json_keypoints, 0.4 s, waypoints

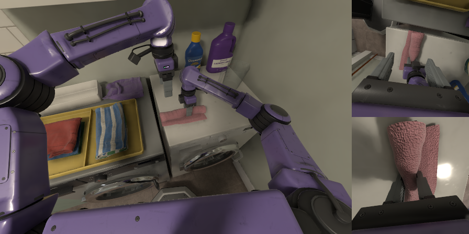R 533 -108 17, -15 -2 -99, -97 -19 15, 30. L 496 -1 232, -7 -1 -100, 98 19 -7, 71. Base. Head -5 55. Camera 122 -7 561, 57 -5 -82, -9 -100 0
{"right": {"points": [550.3, -105.0, 136.0, 556.7, -103.1, 13.6, 508.5, -112.4, 21.0]}, "left": {"points": [503.8, 0.1, 351.8, 540.2, 7.3, 229.0, 451.2, -10.0, 235.2]}, "base": [0.0, 0.0, 0.000], "head": [-0.090, 0.959]}

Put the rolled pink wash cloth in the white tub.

{"right": {"points": [550.6, -105.1, 135.8, 555.5, -103.6, 13.6, 510.2, -112.4, 20.6]}, "left": {"points": [503.9, 0.2, 351.7, 540.3, 7.5, 228.8, 451.3, -9.9, 235.1]}, "base": [0.1, 0.0, 0.001]}
